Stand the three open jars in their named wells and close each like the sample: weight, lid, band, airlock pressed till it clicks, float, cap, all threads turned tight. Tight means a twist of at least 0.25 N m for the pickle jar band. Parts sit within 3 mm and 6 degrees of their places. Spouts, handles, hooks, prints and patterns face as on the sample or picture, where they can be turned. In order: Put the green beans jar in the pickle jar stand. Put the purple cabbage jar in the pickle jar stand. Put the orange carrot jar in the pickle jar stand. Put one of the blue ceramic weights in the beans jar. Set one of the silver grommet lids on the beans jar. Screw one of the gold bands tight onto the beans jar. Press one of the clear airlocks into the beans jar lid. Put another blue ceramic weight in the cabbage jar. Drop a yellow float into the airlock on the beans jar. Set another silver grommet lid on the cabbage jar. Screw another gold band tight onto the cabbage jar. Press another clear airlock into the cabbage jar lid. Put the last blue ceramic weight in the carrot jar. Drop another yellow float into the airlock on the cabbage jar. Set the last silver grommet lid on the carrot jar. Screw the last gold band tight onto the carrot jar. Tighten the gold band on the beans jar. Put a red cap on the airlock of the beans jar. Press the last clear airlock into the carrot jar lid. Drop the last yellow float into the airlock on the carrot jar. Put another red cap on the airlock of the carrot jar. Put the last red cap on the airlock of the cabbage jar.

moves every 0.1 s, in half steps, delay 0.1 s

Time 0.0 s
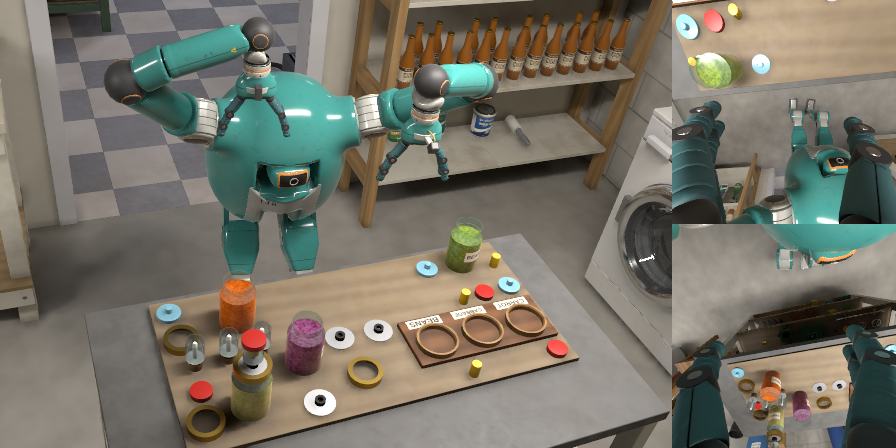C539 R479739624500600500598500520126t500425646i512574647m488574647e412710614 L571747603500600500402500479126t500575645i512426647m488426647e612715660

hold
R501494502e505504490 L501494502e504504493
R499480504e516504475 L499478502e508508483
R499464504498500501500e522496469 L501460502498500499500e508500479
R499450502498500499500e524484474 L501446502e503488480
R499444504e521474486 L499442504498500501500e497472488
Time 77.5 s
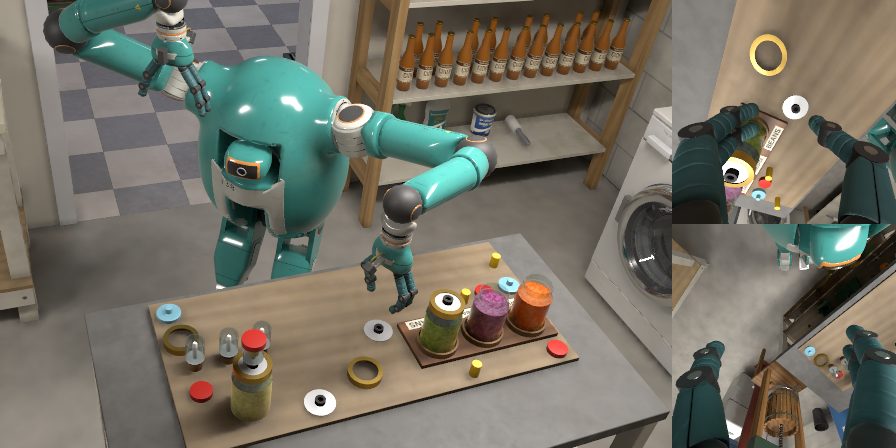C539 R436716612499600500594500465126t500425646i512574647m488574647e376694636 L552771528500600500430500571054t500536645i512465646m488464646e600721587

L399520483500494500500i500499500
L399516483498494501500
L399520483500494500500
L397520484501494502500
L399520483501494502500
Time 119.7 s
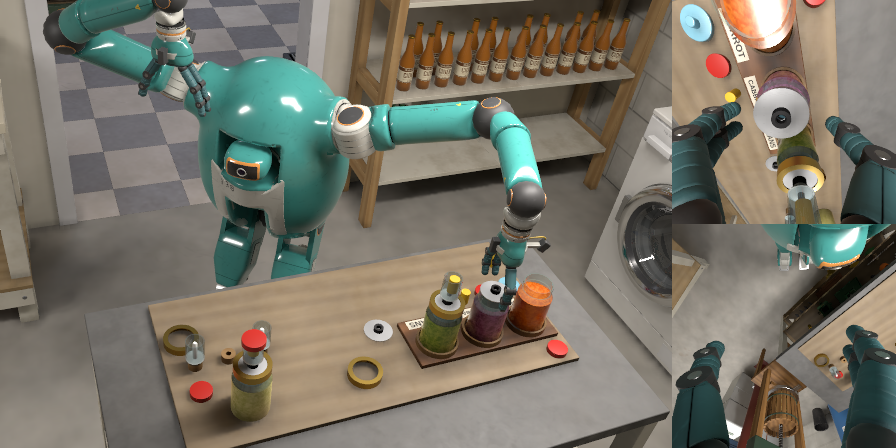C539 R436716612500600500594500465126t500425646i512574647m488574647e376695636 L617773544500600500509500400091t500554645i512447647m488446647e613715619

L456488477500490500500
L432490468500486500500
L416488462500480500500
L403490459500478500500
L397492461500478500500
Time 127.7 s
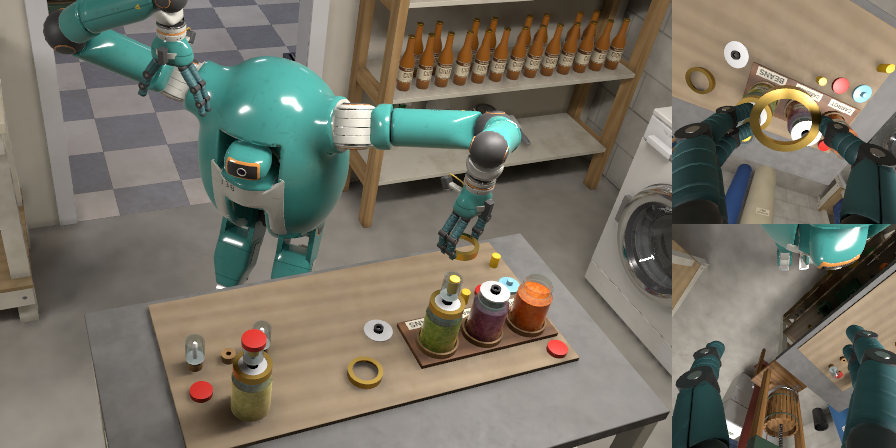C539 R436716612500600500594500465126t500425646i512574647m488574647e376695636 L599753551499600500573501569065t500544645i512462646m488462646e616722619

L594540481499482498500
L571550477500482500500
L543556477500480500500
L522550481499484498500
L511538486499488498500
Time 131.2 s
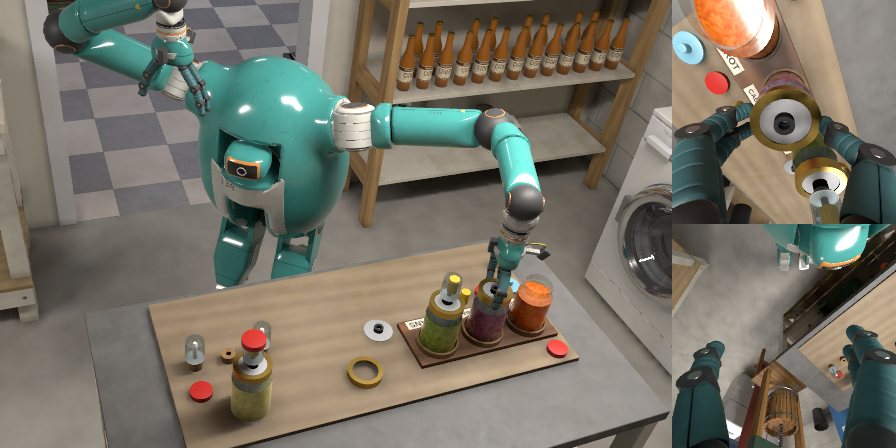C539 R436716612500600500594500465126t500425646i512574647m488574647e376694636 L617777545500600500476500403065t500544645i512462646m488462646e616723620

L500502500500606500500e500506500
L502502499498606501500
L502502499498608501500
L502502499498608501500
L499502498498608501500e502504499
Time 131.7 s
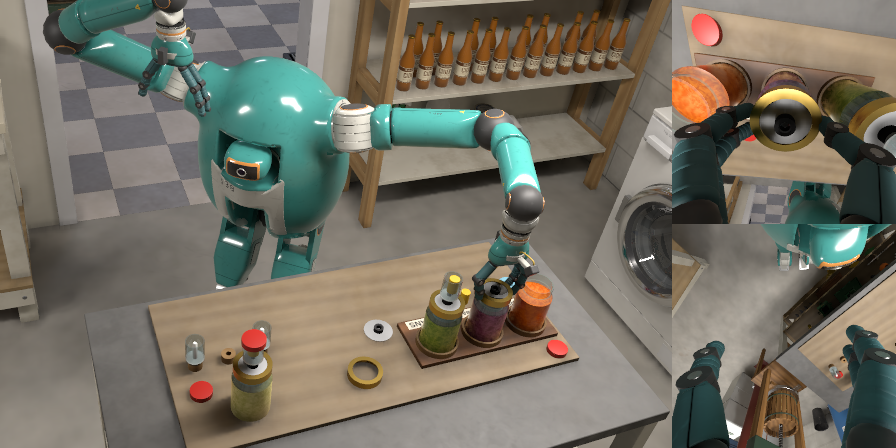C539 R436716612500600500594500465126t500425646i512574647m488574647e376695636 L617777545501600500406501467065t500544645i512462646m488462646e616723620

L499502498500606500500
L499502498500606500500
L500502500501608502500e500504500
L500502500499608502500
L500502500498608501500
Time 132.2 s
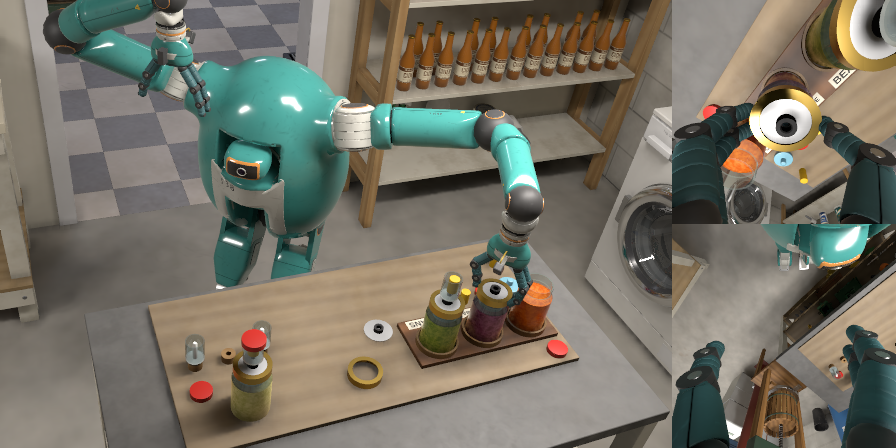C539 R436716612500600500594500465126t500425646i512574647m488574647e376695636 L617777544500600500420500560065t500544645i512462646m488462646e616723619

L500502500500604500500
L499502498500588500500e500504494
L499502498500568500500
L500502500500540500500
hold
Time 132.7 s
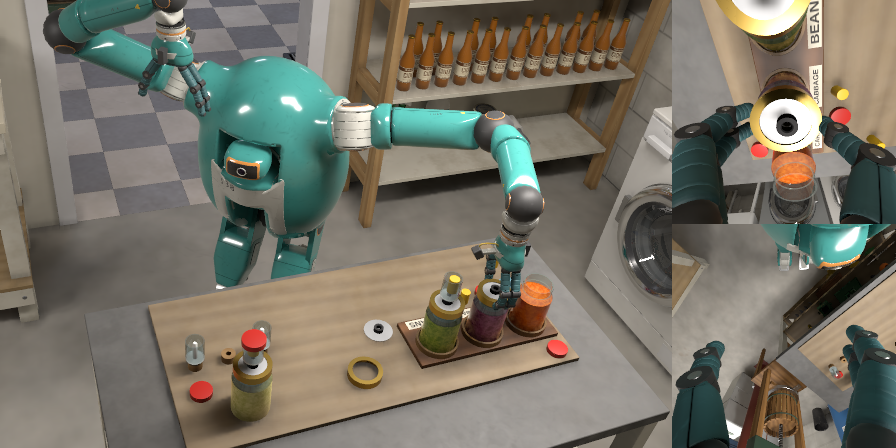C539 R436716612500600500594500465126t500425646i512574647m488574647e376694636 L617777544500600499486501599065t500544645i512462646m488462646e616724619

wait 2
L502500499t500482498i500514498m500514498
L502498499t500499500i500501500m500501500
L500498500500494500500t500501500i500499500m500499500
L500498500500486500500t500502500i500498500m500497500
L500500500500468500500t500503500i500497500m500497500
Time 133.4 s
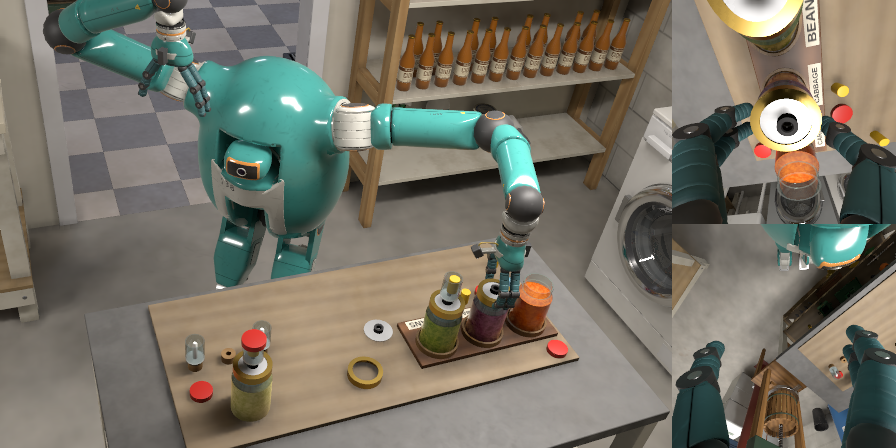C539 R436716612500600500594500465126t500425646i512574647m488574647e376695636 L617777544500600499486501599069t500546645i512460647m488460647e616724619

L500500500500448500500t500507500i500490500m500490500
L502500499502422499500t500508500i500490500
L502500499502400499500t500504500i500493500e499502498
L502500499500388500500t500499500
L502500501500386500500t500498500
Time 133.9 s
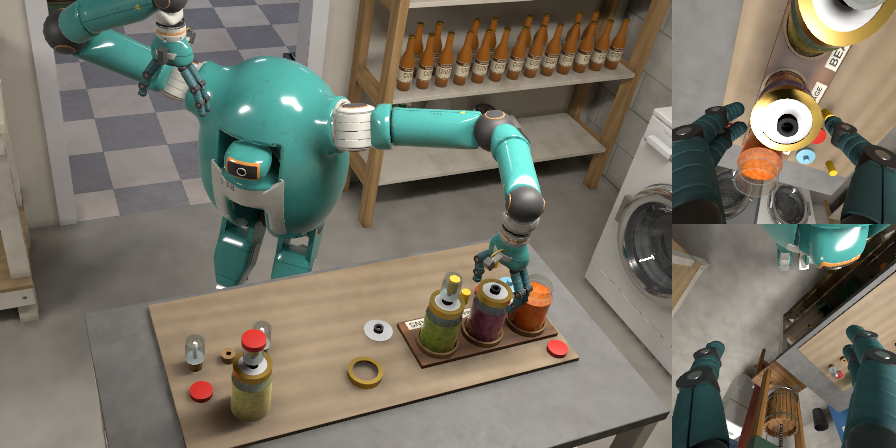C539 R436716612500600500594500465126t500425646i512574647m488574647e376695636 L617777544501600500421501561086t500553645i512450647m488450647e616723619

L502500501500386500500e501500502
L500500500500386500500
L501500502500386500500
L501500502502388499500
L501500502500388500500e500502500
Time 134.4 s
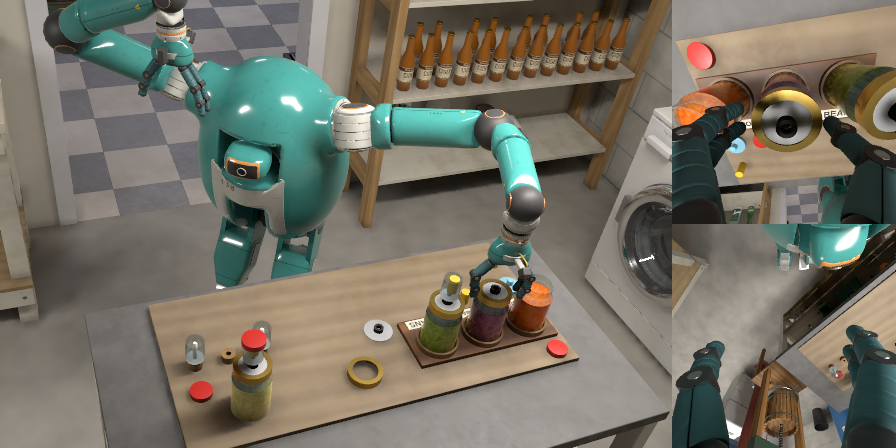C539 R436716612500600500594500465126t500425646i512574647m488574647e376694636 L618777545501600500404501472085t500552645i512450647m488450647e616723619

L500500500500386500500
L499500502500386500500
L499498502500386500500e501498504
L499500502501386502500
L498500501501388502500e501502496
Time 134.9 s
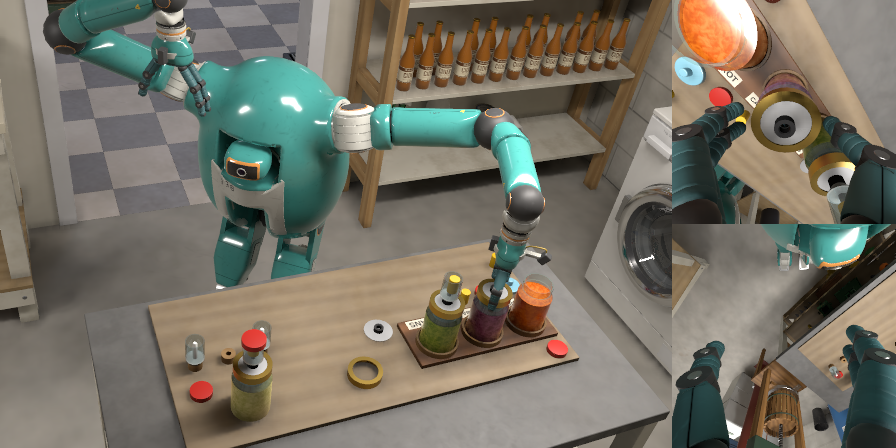C539 R436716612500600500594500465126t500425646i512574647m488574647e376694636 L617777545500600500486500401085t500552645i512450647m488450647e616722620

L498502501502394499500
L500500500502408499500
L500500500500444500500
L500500500500478500500
hold
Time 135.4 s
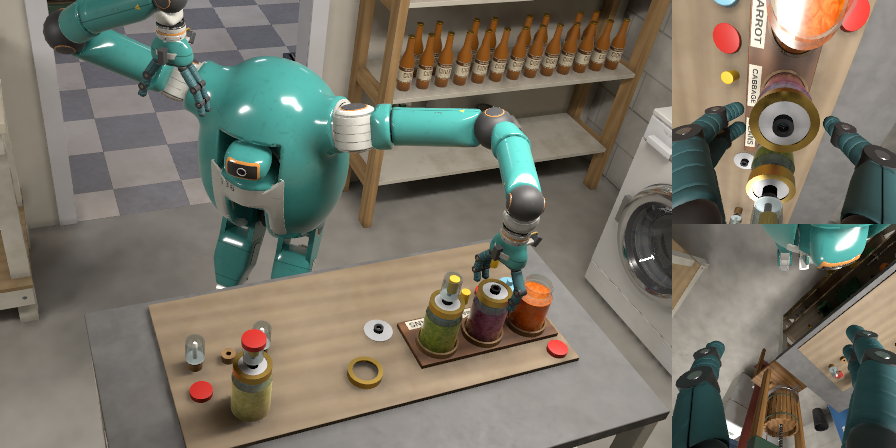C539 R436716612500600500594500465126t500425646i512574647m488574647e376695636 L617777545500600500549500413085t500552645i512450647m488450647e616722620

hold
L500502500t500496500i500504500m500504500
Lt500488500i500512500m500512500
L500502500i500512500m500512500
L500502500500504500500t500491500i500512500m500512500
L500502500500520500500t500499500i500502500m500504500
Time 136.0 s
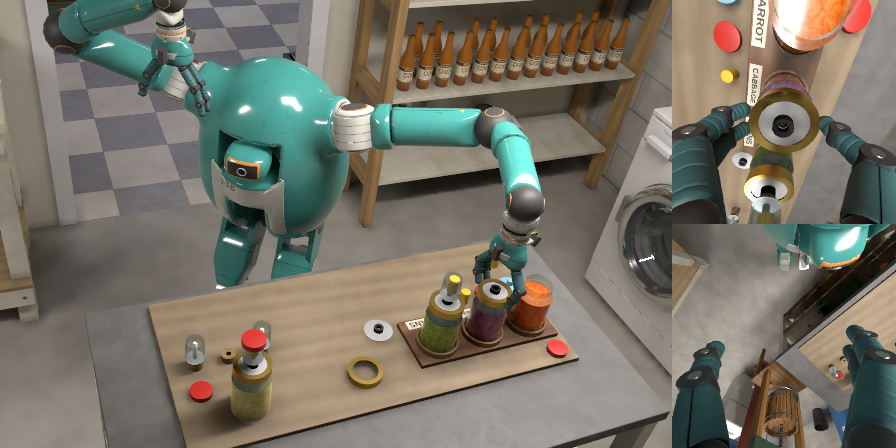C539 R436716612500600500594500465126t500425646i512574647m488574647e376695636 L617777545500600500549500413069t500544645i512459647m488458647e616722620

L500502500500542500500t500486499i500510499m500513499
L501504498500568500500t500472495i500519497m500522497e501506496
L501504498500588500500t500468493i500522495m500525495
L501504498500596500500t500465491i500527494m500530494
L502502499500598500500
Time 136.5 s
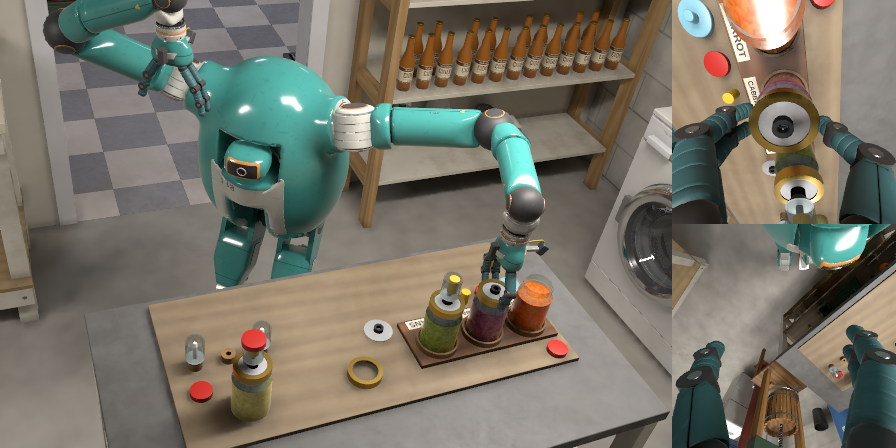C539 R436716612500600500594500465126t500425646i512574647m488574647e376694636 L617777545500600500504500400065t500543645i512461647m488459647e616723619

L500502500498598501500e502508499
L499502498498598501500
L499502498500598500500
L500504500500598500500
L502506499498598501500
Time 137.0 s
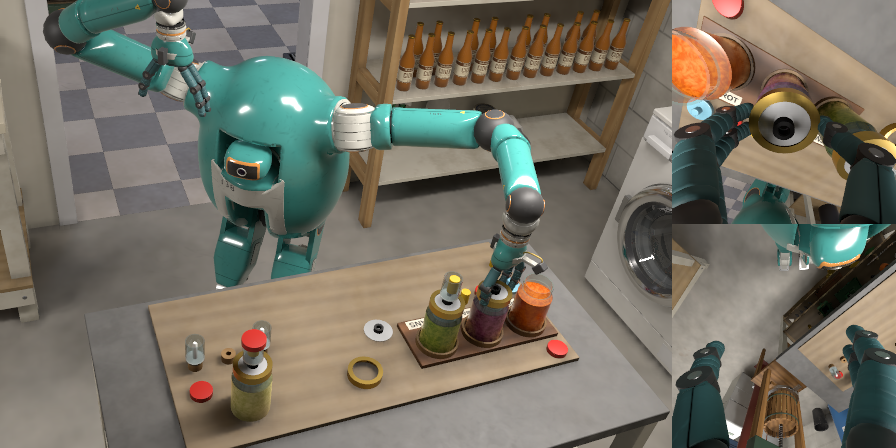C539 R436716612500600500594500465126t500425646i512574647m488574647e376695636 L617777544500600501424501435065t500543645i512462646m488460647e616723619

L502510499498596501500e502506501
L502514499498584501500e502508501
L502516499500568500500e501504502
L502520499500550500500e501502502
L502522499501538502500e501504502
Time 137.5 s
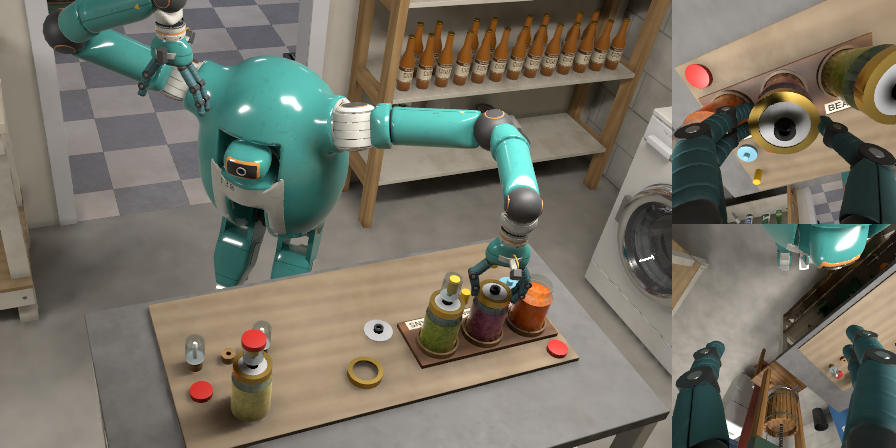C539 R436716612500600500594500465126t500425646i512574647m488574647e376695636 L617778544501600499400501508065t500543645i512462646m488460646e616723619

L502522501501532502500
L504522499502530501500
L504522499502530501500
L502522499502530499500
L502522501500530500500
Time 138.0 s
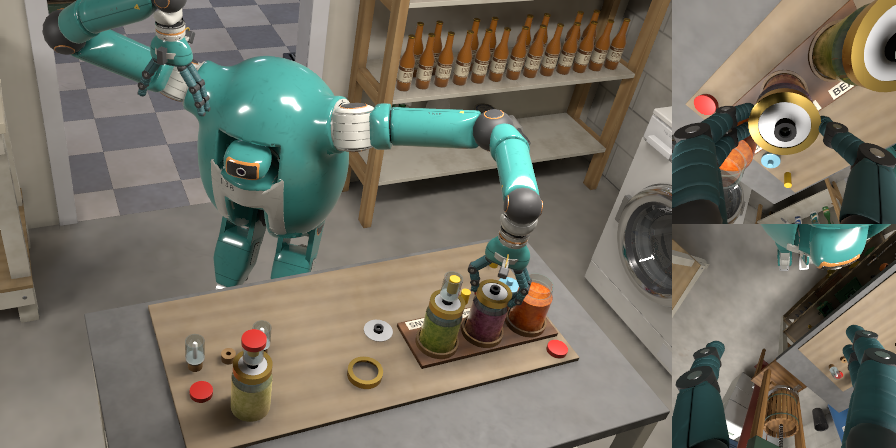C539 R435716612500600500594500465126t500425646i512574647m488574647e376695636 L617778544500600499408501539065t500543645i512462646m488460646e616723619

L502522501501530502500
L502520499502530501500
L502520499502530501500
L502520499502532499500
R503500497 L503502497500494500500
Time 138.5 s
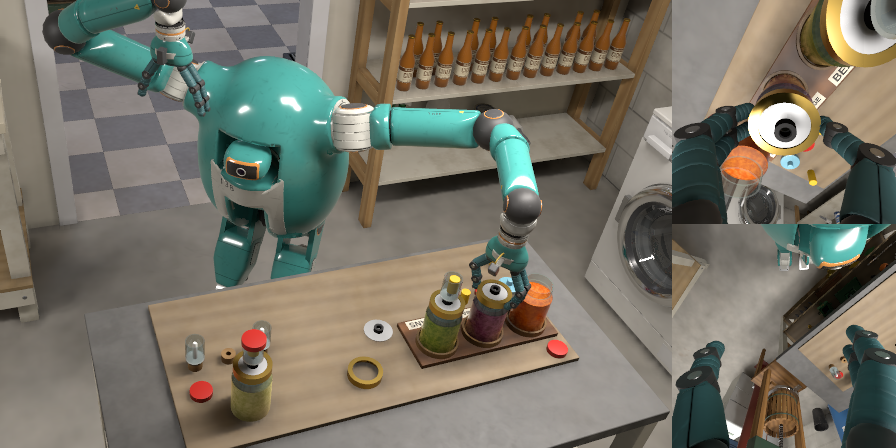C539 R435716612500600500594500465126t500425646i512574647m488574647e376695636 L616778544500600499422501563065t500543645i512462646m488460646e616723619

hold
hold
hold
hold
L502502499t500475496i500519497m500521497
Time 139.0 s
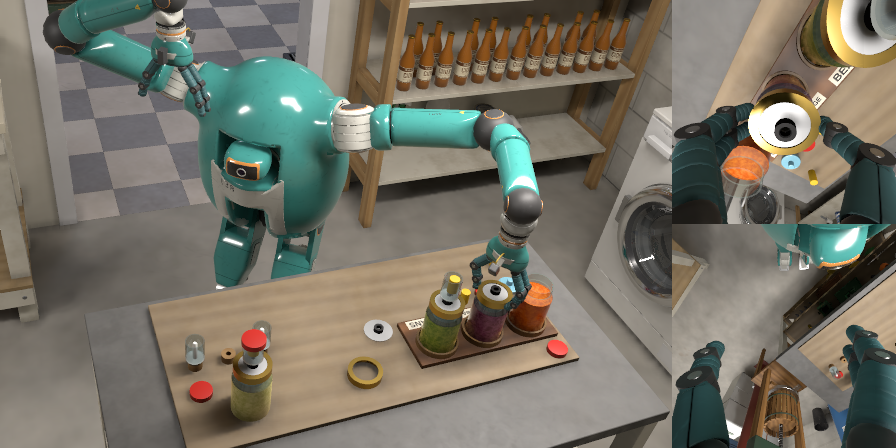C539 R436716612500600500594500465126t500425646i512574647m488574647e376695636 L616778544500600499421501561065t500543645i512462646m488460647e616723619

L502500499t500493500i500506500m500506500
L500494500t500501500i500499500m500499500
L500484500t500502500i500498500m500498500
L500464500t500502500i500497500m500497500
L500452500t500503500i500495500m500496500
L500468500t500506500i500490500m500493500
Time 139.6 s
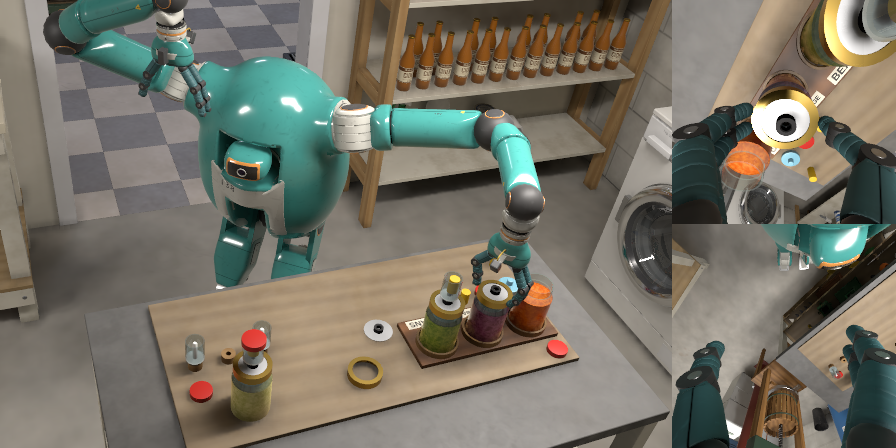C539 R436716612500600500594500465126t500425646i512574647m488574647e376695636 L617773544500600499420501560071t500546645i512459647m488457647e616722619

L500490500t500505500i500492500m500494500
L500500500t500503500
hold
L500500500t500493500i500504500m500504500
L500492500t500486500i500512500m500511500
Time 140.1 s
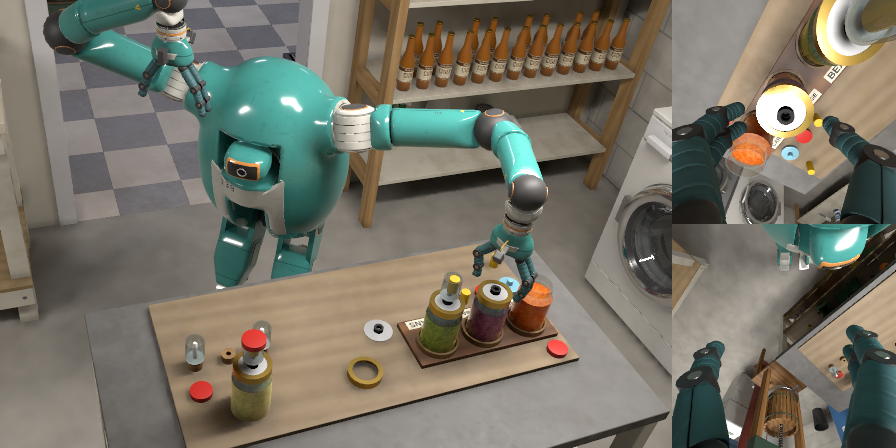C539 R436716612500600500594500465126t500425646i512574647m488574647e376695636 L617770544500600499420501560083t500551645i512451647m488451647e615722619

L498482501m500511500
L494466500500496500500t500501500i500501500m500501500
L487452498500490500500t500488499i500511499m500511499
L469440492502486499500t500498500i500502500m500502500
L447438490502484499500t500485497i500512498m500512498
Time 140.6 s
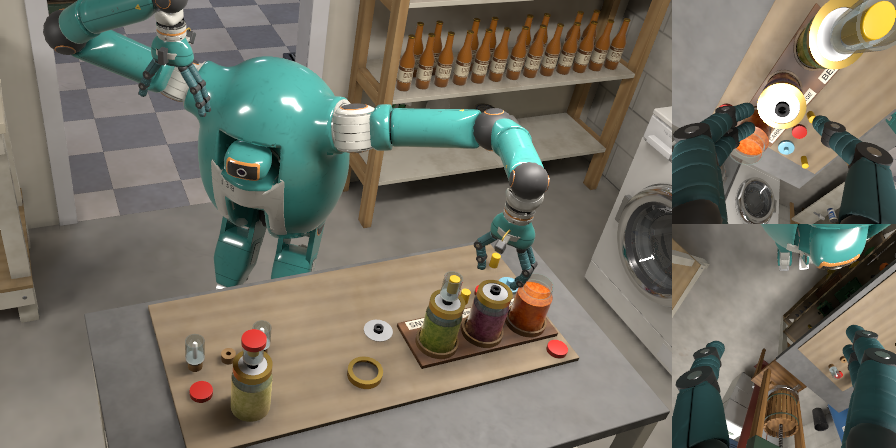C539 R436716612500600500594500465126t500425646i512574647m488574647e376695636 L615761543500600499417501556056t500536645i512463646m488463647e615721617

L423448487500482500500t500502500i500499500m500499500
L408464483500482500500m500499500
L399480481500482500500i500496501
L394494481502480501500
L394504481502480501500
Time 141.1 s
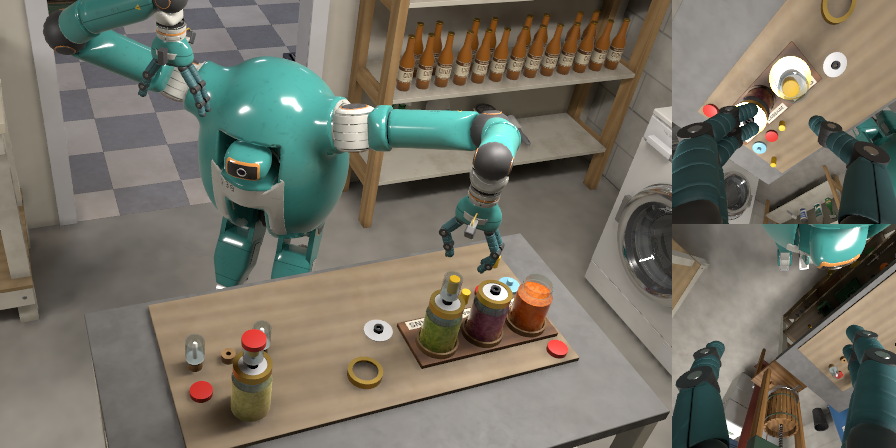C539 R436716612500600500594500465126t500425646i512574647m488574647e376695636 L592751539501600499409501542055t500536645i512464647m488465646e611718609

L394510481500480500500
L395516483500482500500
L397522482501482502500e469486457
L398524479501480502500e464482454
L398526479498480501500e459482453
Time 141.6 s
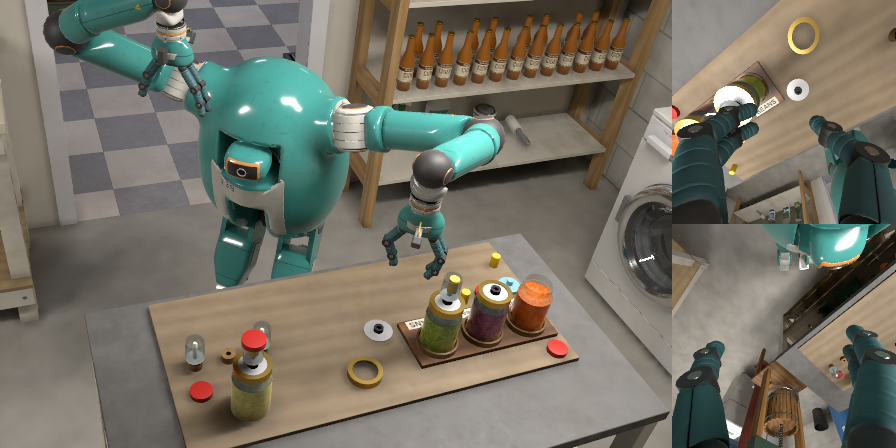C539 R436716612499600500594500465126t500425646i512574647m488574647e376695636 L564755534500600500403500525055t500536645i512464647m488464646e604714597

L399532481500482500500
L399532481501482502500
L401534481501480502500
L401536483501480502500
L401540483500480500500
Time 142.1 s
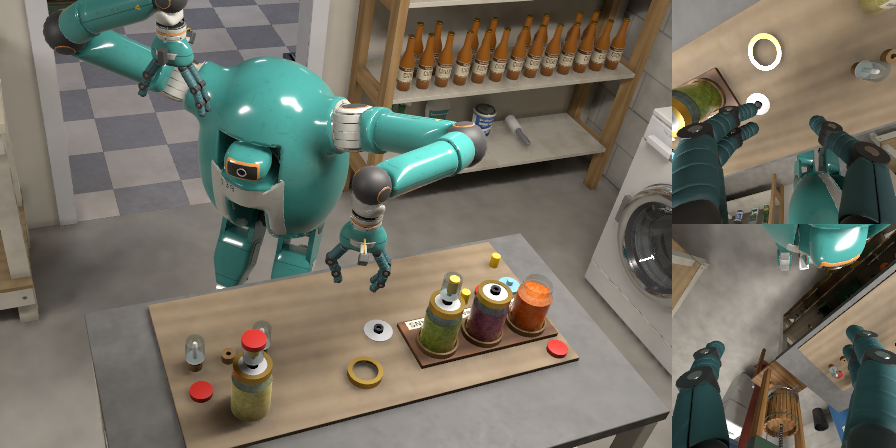C539 R436716612499600500594500465126t500425646i512574647m488574647e376695636 L534765529500600501400500506055t500536645i512464647m488464646e588711580

L403540482498482501500
L405544482498482501500e431498455
L405546482498482501500
L406550484500480500500
L410552484501480502500
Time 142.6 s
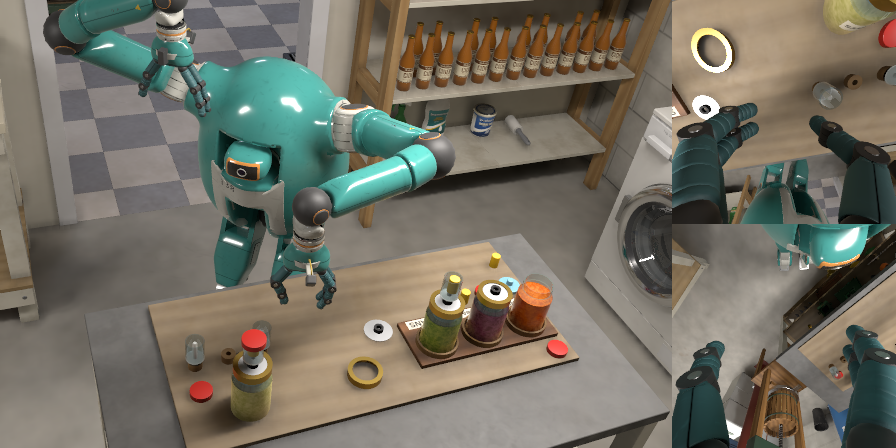C539 R436716612499600500594500465126t500425646i512574647m488574647e376695636 L510775525501600500400501490055t500536645i512464647m488464646e573711570

L425550486501482502500
L443544489498482501500
L465538494498484501500
L480528495500488500500
L491516498
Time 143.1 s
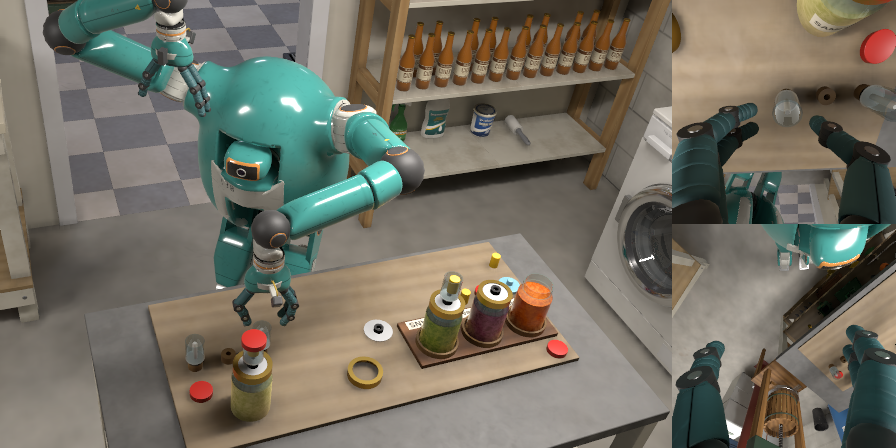C539 R436716612500600500594500465126t500425646i512574647m488574647e376695636 L495787522500600500403500474055t500536645i512464647m488464646e557716562

hold
hold
L500500500
L500502500t500496500i500504500m500504500
L496514501498500501500t500495500i500505500m500505500
L495528504i500505500
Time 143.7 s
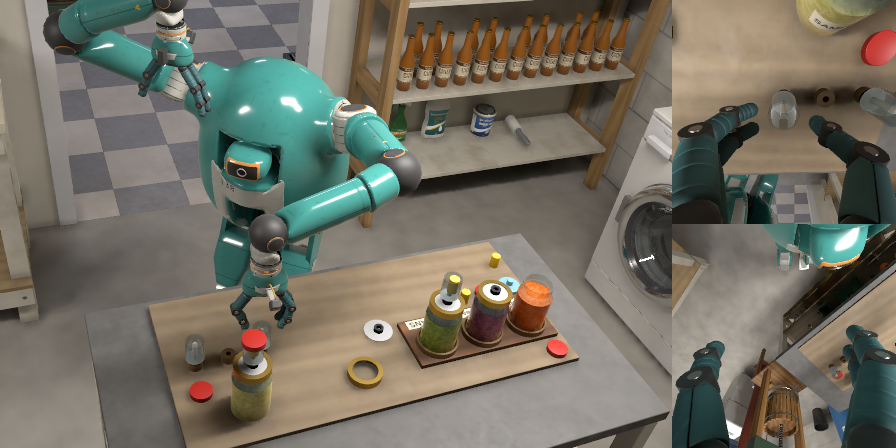C539 R436716612500600500594500465126t500425646i512574647m488574647e376695636 L494789522500600500404500473052t500535645i512465647m488466646e556717562

L495534504t500495500i500505500m500505500
L498532501t500495500i500505500m500505500
L500524500t500495500i500505500m500505500
L500514500t500495500i500505500m500505500
Lt500495500i500505500m500505500
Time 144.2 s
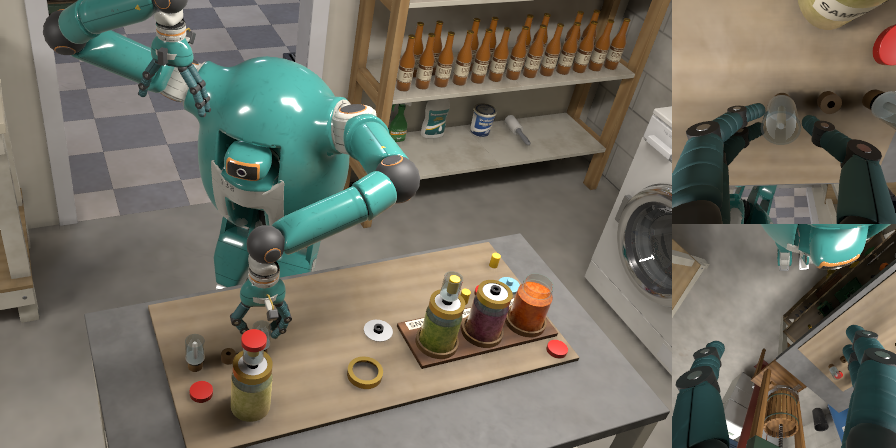C539 R436716612500600500594500465126t500425646i512574647m488574647e376695636 L493797522500600500404500473036t500527645i512473647m488474646e555721561

L500502500t500495500i500505500m500505500
Lt500499500i500501500m500501500
Lt500485494i500512496m500511496
Lt500470486i500524491m500523491
L500500500t500461478i500532486m500531487
L500492500t500463479m500530487
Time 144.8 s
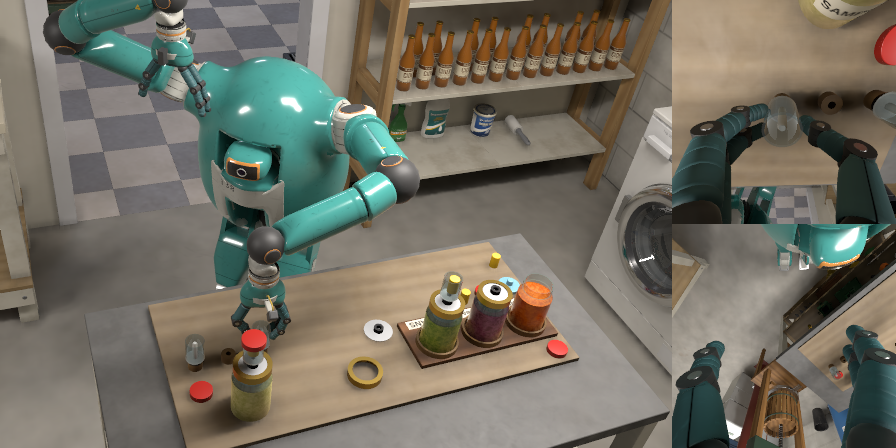C539 R436716612500600500594500465126t500425646i512574647m488574647e376695636 L493797522500600500404500473030t500523645i512476646m488477646e555721560

L500480500t500463479i500532486m500531486
L502466499t500464480
L506452498e505474509
L526442495500498500500
L549436490
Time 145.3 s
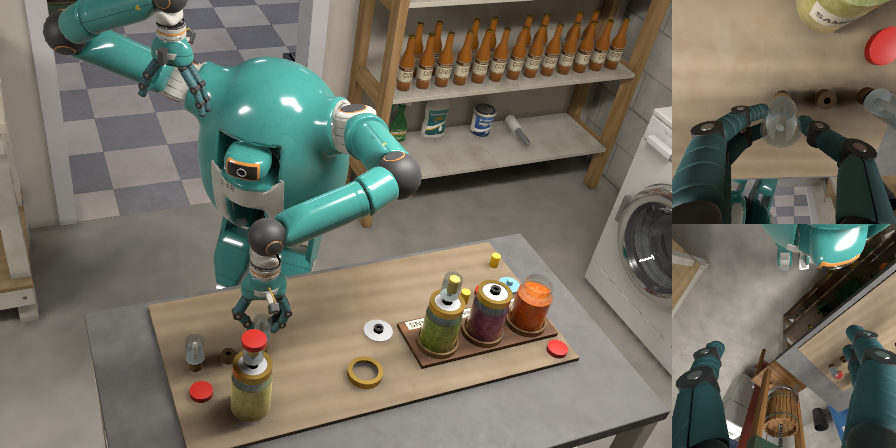C539 R436716612500600500594500465126t500425646i512574647m488574647e376695636 L493790522500600500404500473028t500522644i512476646m488476646e556718562

L567438487500498500500
L575436485500496500500
L579438483
L580438483500498500500
L580440483
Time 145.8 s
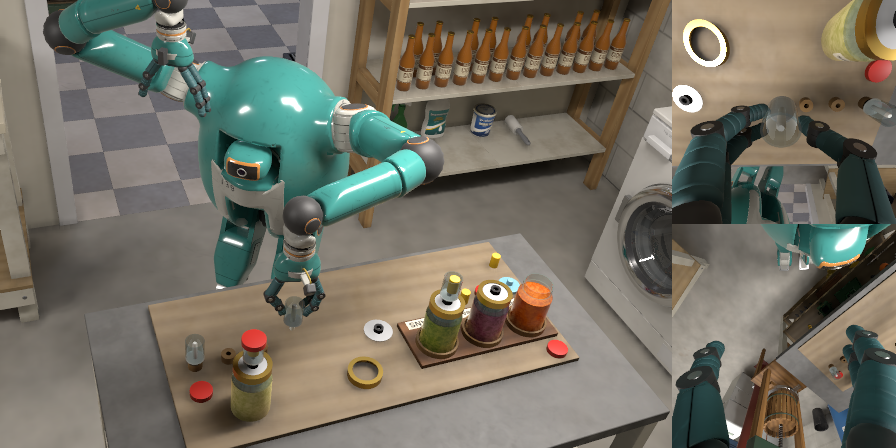C539 R436716612500600500594500465126t500425646i512574647m488574647e376695636 L511773518500600499405500470028t500522644i512476646m488476646e568712567

L580442483502498499500
L580444483502498499500e530484525
L582444482500498500500
L582444482500496500500
L584444482
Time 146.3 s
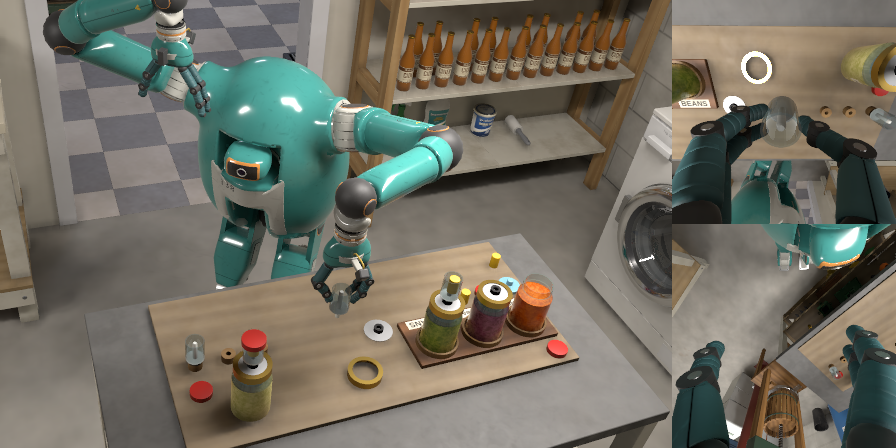C539 R436716612500600500594500465126t500425646i512574647m488574647e376695636 L535756513499600500405499468028t500522644i512476646m488476646e578708575

L584446482
L582450482499498498500
L573458485
L561468487500498500500
L545482489500498500500
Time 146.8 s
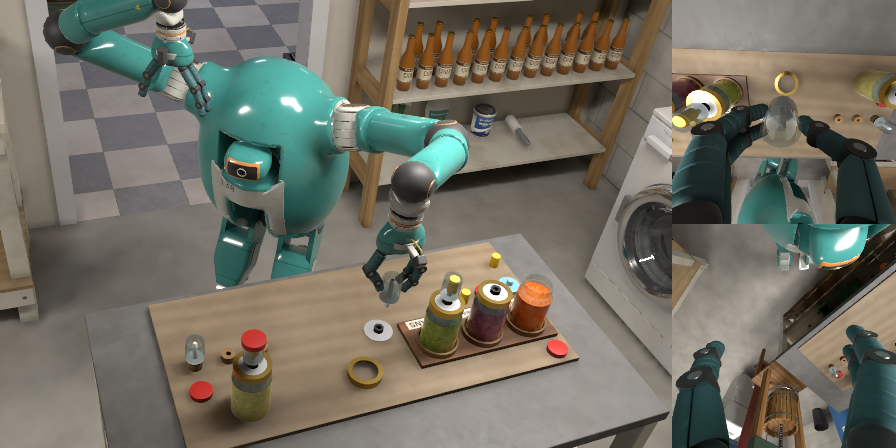C539 R436716612500600500594500465126t500425646i512574647m488574647e376695636 L554744509499600500406499466028t500522644i512476646m488476646e580707576

L531492493499498498500
L516498497
hold
L500500500
hold
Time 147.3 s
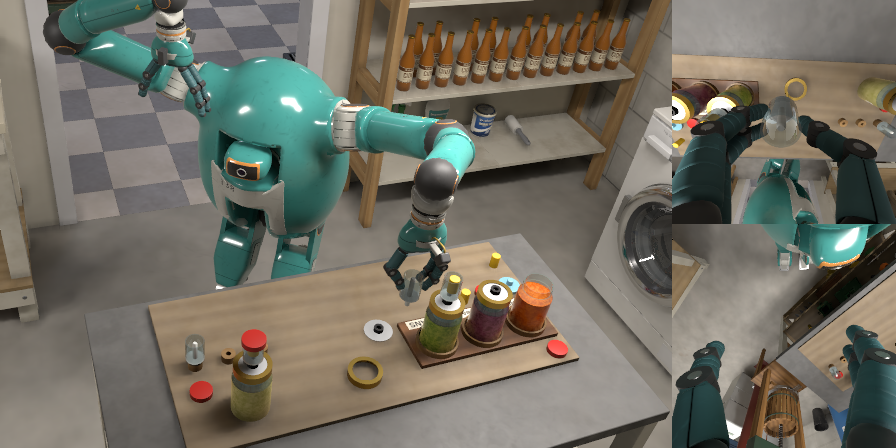C539 R436716612500600500594500465126t500425646i512574647m488574647e376695636 L562741508500600500406500465028t500522644i512476646m488476646e580707576

B500500501
B500500509
B500500524
B500501541
B500501555
B501501564
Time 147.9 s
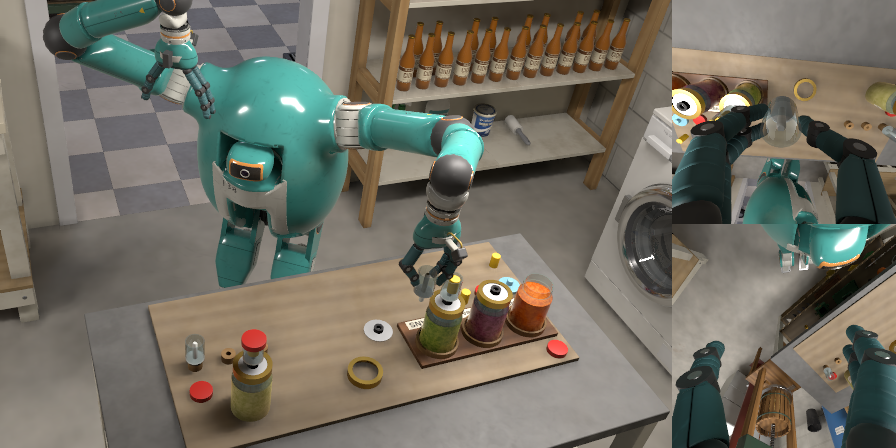C539 R440716609500600500596500471126t500425646i512574647m488574647e379695629 L572741513500600500409500459028t500522644i512476646m488476646e586707583

B501501568
B500501566
B500501560
B500501549
L500500500 B500501534
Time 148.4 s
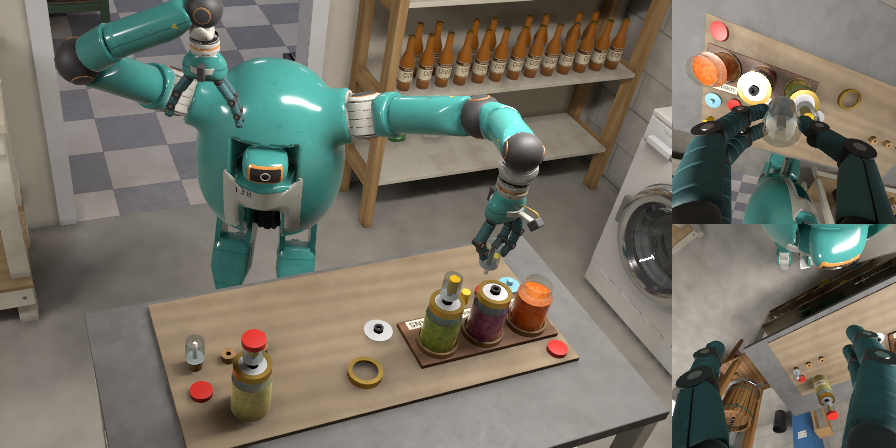C539 R456716598500600500600500495126t500425646i512574647m488574647e392695604 L607741537500600500421500439028t500522644i512476646m488476646e604707608

B500500517
hold
hold
hold
hold
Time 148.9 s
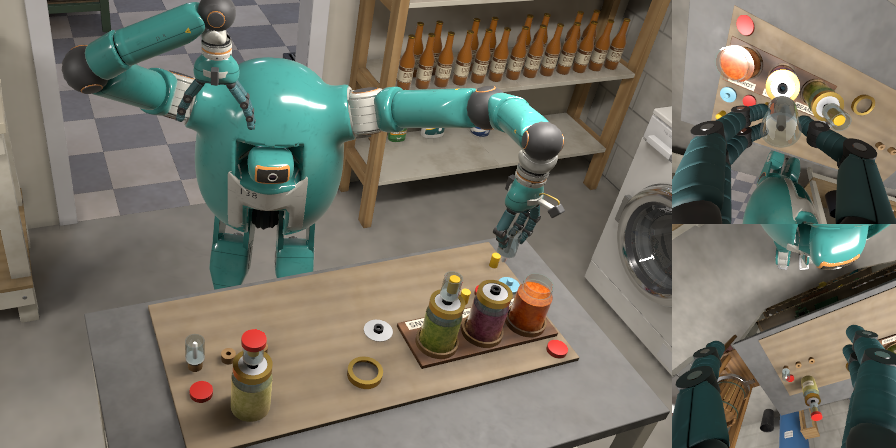C539 R460716596500600500600500501126t500425646i512574647m488574647e396695597 L615741545500600500425500434028t500522644i512476646m488476646e608707615

L502514499
L502532499
L504552499500498500500
L506560500500496500500
L504554501
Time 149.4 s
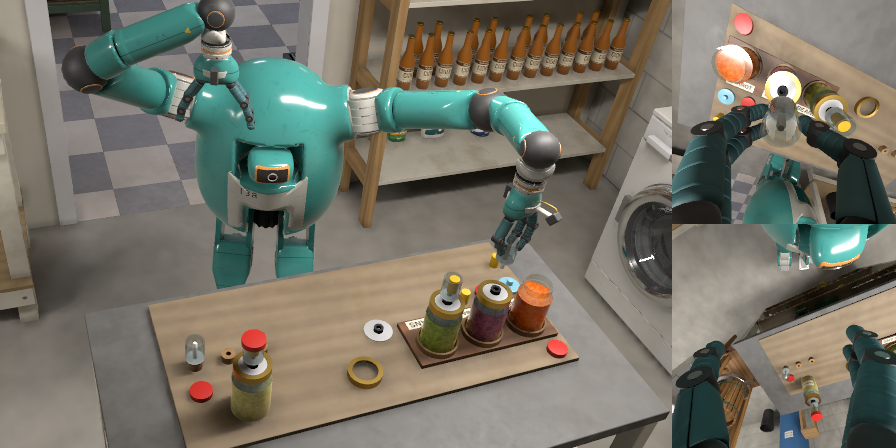C539 R461716597500600500600500501126t500425646i512574647m488574647e396695597 L616747544500600500426500433028t500522644i512476646m488476646e610709617

L502538499
L499518498t500465481i500533485m500532486
L500506500
hold
hold
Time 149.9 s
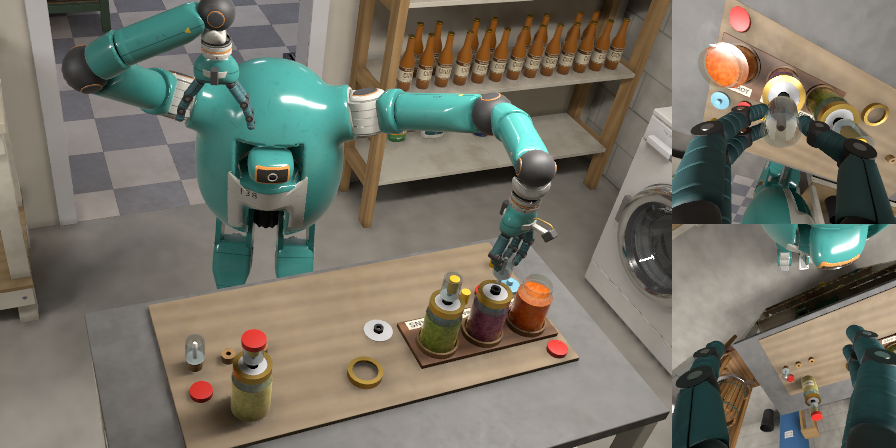C539 R461716597500600500600500501126t500425646i512574647m488574647e396695597 L617756544500600500426500432028t500522644i512476646m488477646e612712618

L499508498
L497516497501500498500
L498520499
L500520500
L500520500
L500518500
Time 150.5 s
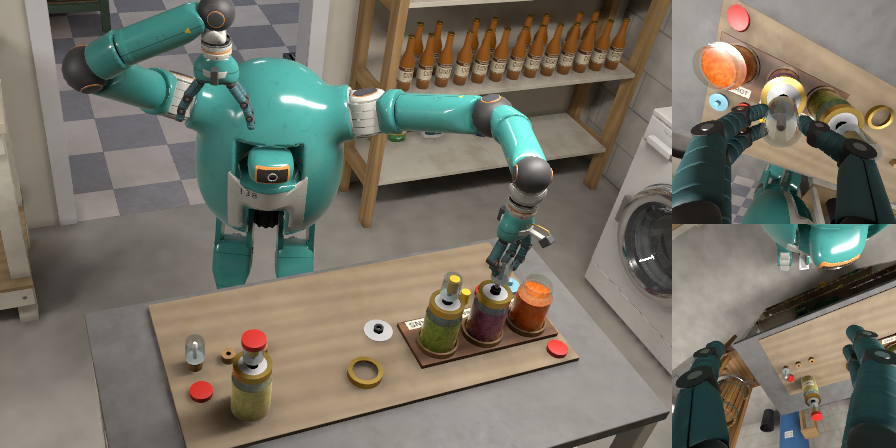C539 R461716596500600500600500501126t500425646i512574647m488574647e396695597 L616760544501600501426501433028t500522644i512476646m488477646e613713618

L500518500
L500516500
L500514500
L500514500
L502518499
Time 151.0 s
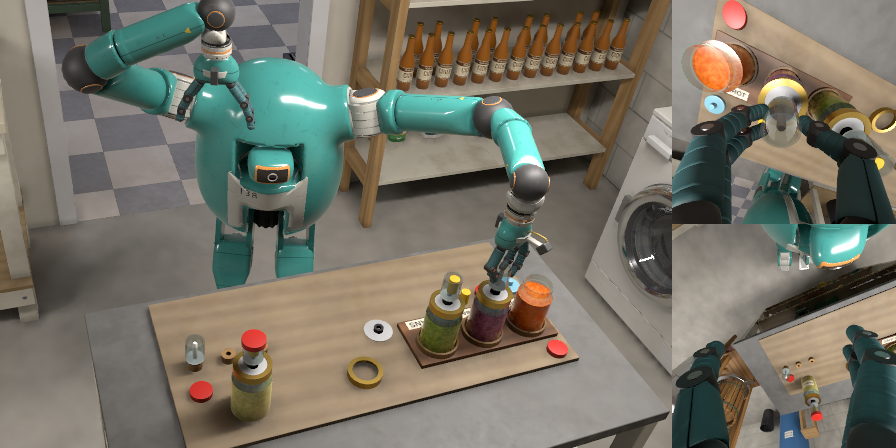C539 R461716597500600500600500501126t500425646i512574647m488574647e396695598 L616764544501600500426501433028t500522644i512476646m488477646e613714619

L502524499
L502526499
L502528499t500463479i500531487m500531487
hold
L504524499
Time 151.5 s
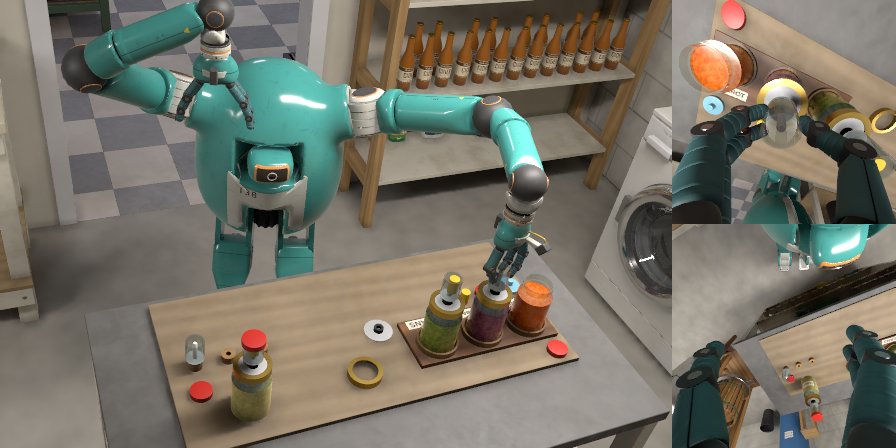C539 R460717597500600500600500501126t500425646i512574647m488574647e396695597 L616765544501600499426500433028t500522644i512476646m488477645e614715619

L504514499
L502502499
L502502499
L502502501
hold
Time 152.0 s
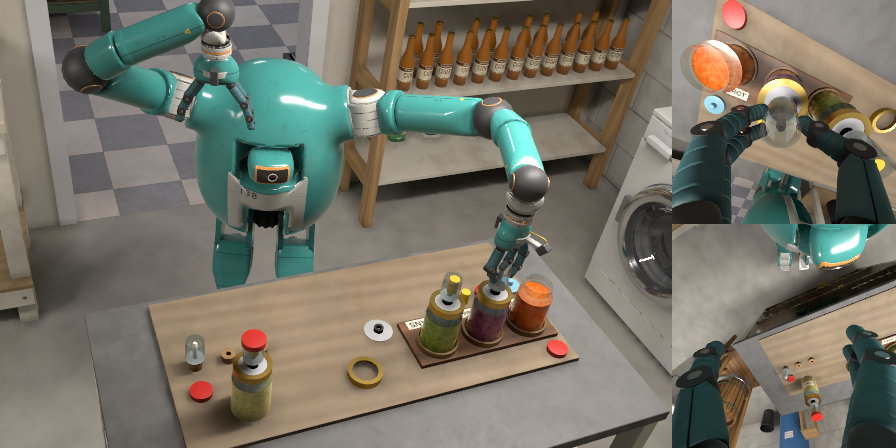C539 R460716597500600500600500501126t500425646i512574647m488574647e396695597 L616764544501600500426501433028t500521644i512476646m488477646e613715618

hold
L502502499t500472486i500525491m500524491
L502498499t500490497i500509498m500509498
L502492499t500501500i500499500m500499500
L500482500t500502500i500498500m500498500
L499464502t500502500i500497500m500497500
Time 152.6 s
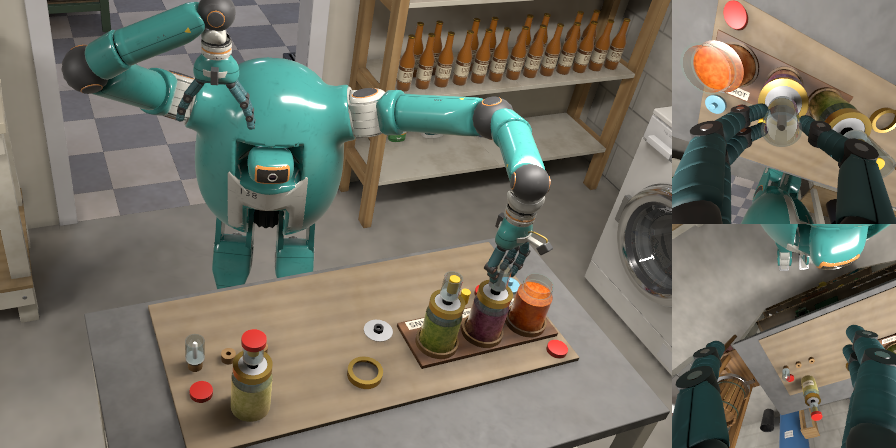C539 R461716596500600500600500501126t500425646i512574647m488574647e396695597 L617764544501600501426501432032t500524644i512475647m488475646e613714618

L495452510t500502500i500496500m500496500
L488458537500498500500t500508500i500493500m500493500
L482474566t500509501i500493500m500493500e527488563
L489508584e538502583
L498540588501498502500e540516586
